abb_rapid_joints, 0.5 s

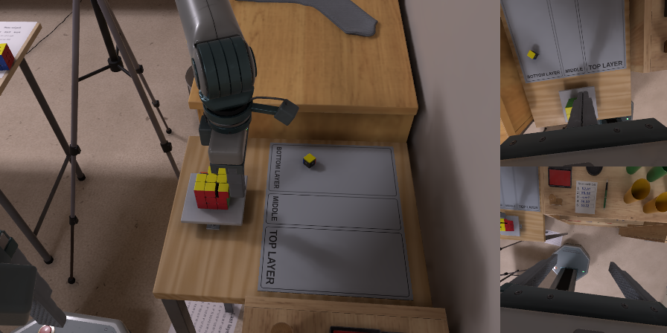R joints 100 36 -78 131 -72 98 -83, 422 -131 1196, 0 0 -100, 0 -100 0, 128. L joints 78 54 -94 118 -103 81 -110, 512 282 948, 0 0 -100, 8 -100 0, 1. Torso joints 815. Base. Camera 648 -197 1603, -14 62 -77, 98 17 -5
T_ROB_R: MoveAbsJ [100.3,36.0,-78.2,131.2,-71.9,97.7,-82.7], vmax, fine, tool0;
T_ROB_R: g_MoveTo 128.0;
T_ROB_L: MoveAbsJ [77.6,54.4,-94.0,118.2,-103.2,80.9,-110.4], vmax, fine, tool0;
T_ROB_L: g_MoveTo 0.6;
Set_torso [814.5];
Set_base [0.0,0.0,0.0];

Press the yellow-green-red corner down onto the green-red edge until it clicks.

T_ROB_L: MoveAbsJ [77.4,54.7,-94.1,119.4,-103.7,80.9,-109.5], vmax, fine, tool0;
T_ROB_L: g_MoveTo 0.1;
Set_base [0.1,0.0,0.0];
